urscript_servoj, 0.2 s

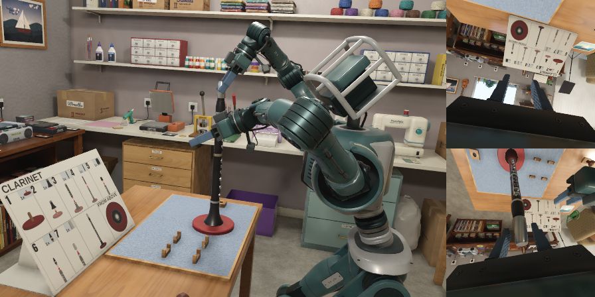R joints 139 14 -88 74 -68 92 -136, 450 6 499, 49 18 -85, -37 93 -1, 44. L joints 147 52 -118 132 -114 70 -95, 470 188 358, 88 1 -48, 0 100 1, 45. Torso joints 297. Base. Camera 166 1173 586, 22 -95 -23, -97 -24 6
servoj([2.4304, 0.2399, -1.5331, 1.2929, -1.1923, 1.6076, -2.3774]) # right
rq_move(153) # right
servoj([2.5608, 0.9075, -2.0521, 2.3121, -1.9915, 1.2225, -1.6540]) # left
rq_move(152) # left
set_torso([0.297])
set_base([0.000, 0.000, 0.0000])

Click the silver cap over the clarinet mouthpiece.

servoj([2.4575, 0.2396, -1.5150, 1.2680, -1.1747, 1.6454, -2.3883]) # right
